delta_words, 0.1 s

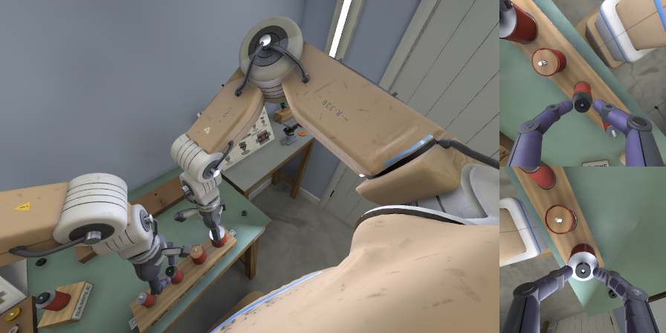R -104 503 243, 0 100 0, -31 0 95, 27, tips 0 -22 146, 0 22 147. L -214 505 132, 0 100 0, 9 0 -100, 27, tips 0 22 146, 0 -21 147. Base. Camera 611, 0 69 73, 100 0 0

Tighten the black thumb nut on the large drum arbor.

R right 0 open 1t500500500i500499500 L right 0 tipaway 0t500500500i500500500 B500500500
